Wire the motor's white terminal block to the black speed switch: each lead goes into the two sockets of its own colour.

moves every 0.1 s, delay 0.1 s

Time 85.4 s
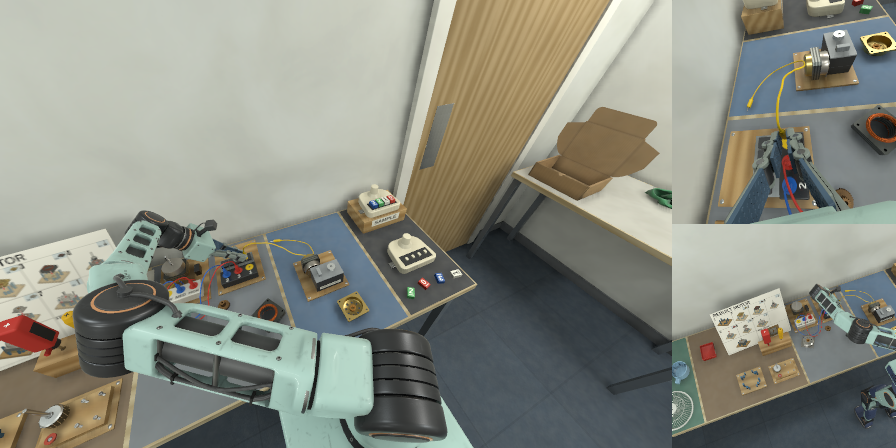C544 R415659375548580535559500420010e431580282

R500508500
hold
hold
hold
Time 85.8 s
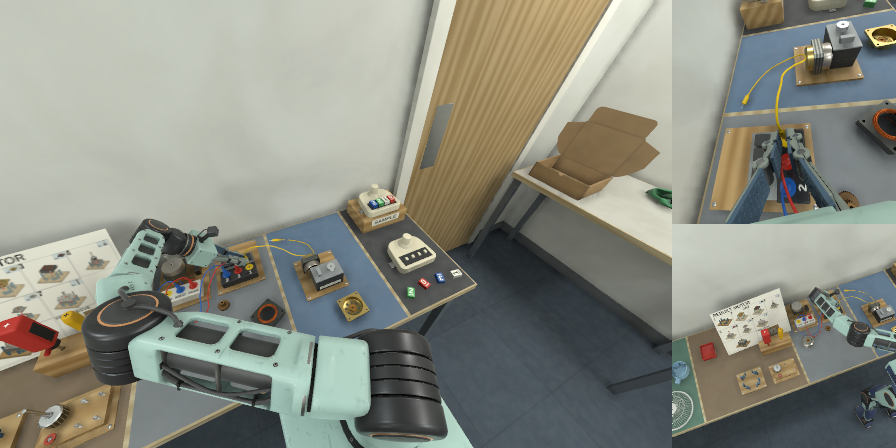C544 R415662376547581536560500420010e430581282

R499505500
R499510500501500500500e498514499
R499511500e498516498
R499508500e499509500
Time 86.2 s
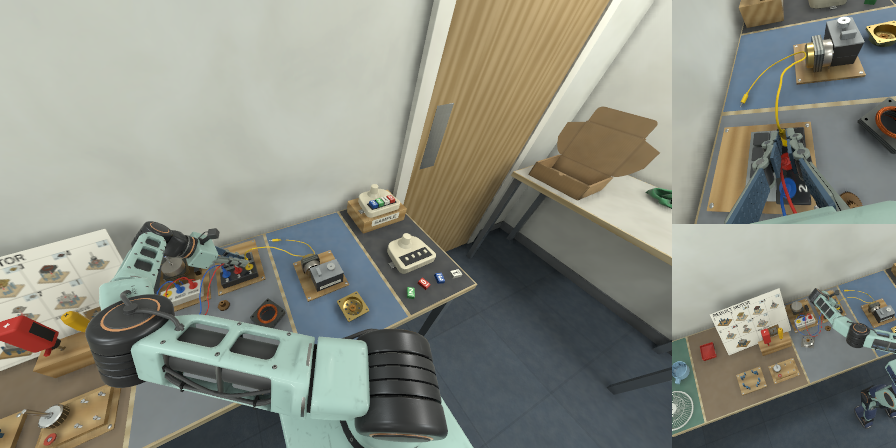C544 R415665376548580536560501420010e430585282

R500507500e499507501
R500507500
R500505500
hold
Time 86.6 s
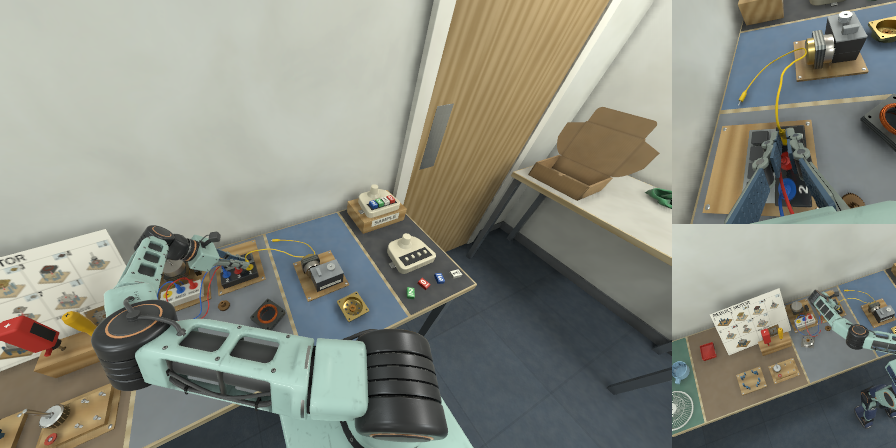C544 R414667376548580536560501420010e430588282

hold
R500506500
R500509500
R500512500
R500512500
